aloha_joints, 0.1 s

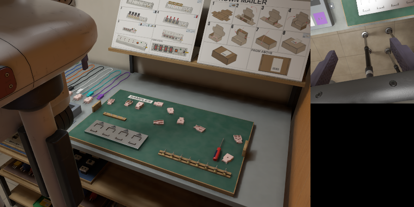R joints -97 108 56 126 54 104 137, 511 140 1132, 0 0 -100, 5 -100 0, 90. Torso joints 633. Base. Camera -130 -481 1505, 76 37 -54, 43 -90 0
[-1.690, 1.889, 0.971, 2.201, 0.942, 1.823, 2.397, 0.82, 0.633, 0.000, 0.000, 0.000]

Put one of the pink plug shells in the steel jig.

[-1.587, 1.950, 1.022, 2.205, 0.932, 1.743, 2.183, 0.46, 0.634, 0.000, 0.000, 0.000]
